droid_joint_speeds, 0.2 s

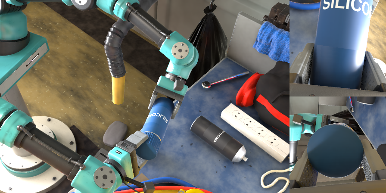R joints 6 61 48 65 74 -34, 826 -149 979, 22 96 -15, 23 -21 -95, 65. L joints -8 67 41 32 72 -81, 814 21 940, -3 -77 -64, -98 -10 16, 67. Camera 1028 -555 1762, -27 57 -78, 89 45 1

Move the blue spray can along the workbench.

[0.00, -0.01, 0.01, 0.00, 0.00, -0.02, 0.06, 0.00, 0.00, 0.00, 0.00, 0.00, 0.00, 0.38]
